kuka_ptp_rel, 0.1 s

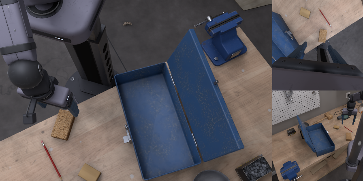R joints -30 16 108 0 56 28, 395 193 233, -1 0 -100, 3 -100 0, 96. Torso joints 936. Camera 555 494 1037, -34 -11 -94, -30 95 0

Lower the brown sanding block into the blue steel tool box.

PTP_REL {A1 0.89, A2 2.54, A3 1.33, A4 0.09, A5 -3.74, A6 -1.34}
